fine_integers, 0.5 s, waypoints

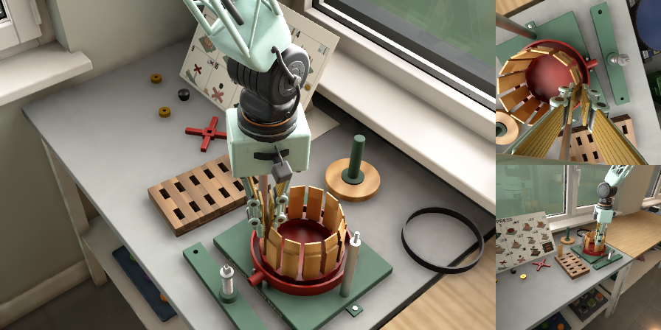R 740 69 124, 1 0 -100, -86 52 -1, 10. Base. Camera 319 -409 906, 44 55 -71, 78 -63 -1
73972,6919,12384,-15431,27339,-99,977,0,0,0

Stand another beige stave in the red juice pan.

73972,6919,11584,-15439,27365,-12,3,-8,-24,-1
